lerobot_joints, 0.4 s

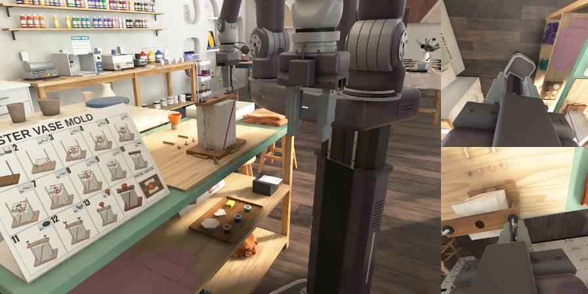R joints 89 0 25 126 0 29 -28, 64 -446 1120, 0 0 -100, -87 -49 0, 16. L joints 20 -3 31 111 0 42 0, 339 290 1155, -1 -1 -100, 35 -94 0, 42. Torso joints 852. Base. Camera 700 655 1307, -45 -83 -34, -88 48 -3
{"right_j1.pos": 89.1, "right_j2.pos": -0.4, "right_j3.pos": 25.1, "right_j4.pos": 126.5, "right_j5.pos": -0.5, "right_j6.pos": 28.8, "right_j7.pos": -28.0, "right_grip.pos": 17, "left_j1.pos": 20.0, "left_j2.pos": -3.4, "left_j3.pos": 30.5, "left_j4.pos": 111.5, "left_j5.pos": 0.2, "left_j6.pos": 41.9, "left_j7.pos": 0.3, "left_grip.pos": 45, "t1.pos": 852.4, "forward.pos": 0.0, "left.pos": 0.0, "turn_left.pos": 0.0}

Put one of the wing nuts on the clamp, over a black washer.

{"right_j1.pos": 89.1, "right_j2.pos": -0.2, "right_j3.pos": 25.2, "right_j4.pos": 126.5, "right_j5.pos": -0.1, "right_j6.pos": 28.7, "right_j7.pos": -28.3, "right_grip.pos": 10, "left_j1.pos": 20.0, "left_j2.pos": -3.3, "left_j3.pos": 30.5, "left_j4.pos": 111.4, "left_j5.pos": 0.3, "left_j6.pos": 41.9, "left_j7.pos": 0.3, "left_grip.pos": 45, "t1.pos": 852.4, "forward.pos": 0.1, "left.pos": 0.0, "turn_left.pos": 0.0}
